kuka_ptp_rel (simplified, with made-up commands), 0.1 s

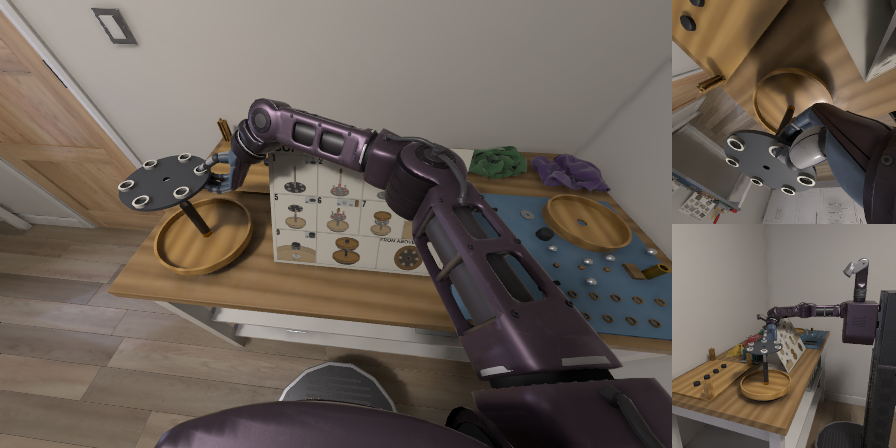R joints 89 -9 -85 62 114 -51 144, 474 318 224, -14 99 -6, -1 -6 -100, 1, tips 13 36 102, 17 49 104, 4 50 104, -11 50 102, -22 51 92. Torso joints 648. Base. Head 6 52. Camera 127 7 522, 62 6 -79, 10 -100 0

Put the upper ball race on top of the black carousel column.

PTP_REL {A1 -0.22, A2 0.02, A3 -0.08, A4 0.04, A5 -0.11, A6 0.13, A7 -0.08}
GRIP(0.0)
SET_middle({middle_x 0.2, middle_y 1.0, middle_z 1.2})
SET_little({little_x -0.3, little_y -0.9, little_z 0.2})
